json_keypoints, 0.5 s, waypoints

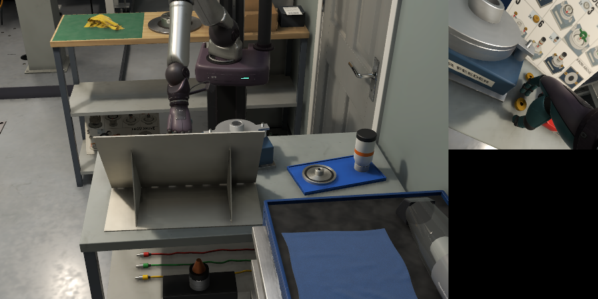R 605 -76 19, 0 0 -100, 98 18 0, 54, tips 14 12 125, 24 81 125, 6 82 125, -10 40 65, -22 39 59. Base. Camera 2093 168 958, -84 -7 -53, -8 100 0
{"arm": {"points": [606.0, -76.2, 138.9, 569.1, -82.5, 19.1, 641.9, -69.2, 18.8], "thumb": [14.5, 12.3, 124.5], "index": [23.8, 80.8, 125.3], "middle": [6.4, 81.9, 125.4], "ring": [-9.7, 39.9, 65.1], "little": [-21.6, 39.0, 59.3]}, "base": [0.0, 0.0, 0.000]}

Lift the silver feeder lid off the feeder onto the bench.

{"arm": {"points": [617.0, -68.3, 230.2, 579.7, -71.2, 110.3, 653.6, -65.8, 110.1], "thumb": [14.6, 11.8, 124.5], "index": [23.8, 81.5, 125.2], "middle": [6.4, 81.7, 125.4], "ring": [-9.7, 40.0, 65.3], "little": [-21.1, 39.0, 58.7]}, "base": [0.2, 0.0, 0.001]}
